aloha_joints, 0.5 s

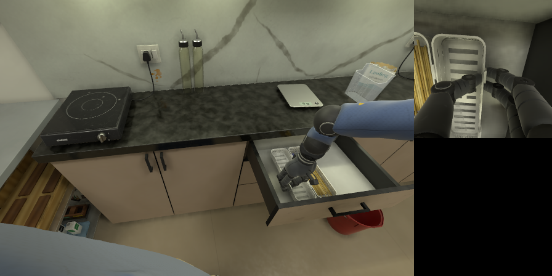R joints 102 20 -122 112 -59 1 46, 651 -25 668, -2 2 -100, -68 73 2, 0, tips 0 -12 176, 15 12 178, -15 8 177. Torso joints 544. Base. Camera 124 43 1362, 58 39 -71, 55 -83 0
[1.780, 0.349, -2.135, 1.950, -1.028, 0.021, 0.799, 0.00, 0.000, -0.012, 0.176, 0.015, 0.012, 0.178, -0.015, 0.008, 0.177, 0.544, 0.000, 0.000, 0.000]

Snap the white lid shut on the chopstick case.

[1.753, 0.492, -2.071, 1.876, -0.946, 0.295, 0.633, 0.00, 0.000, -0.009, 0.174, 0.015, 0.008, 0.176, -0.015, 0.008, 0.176, 0.544, 0.000, 0.000, 0.000]
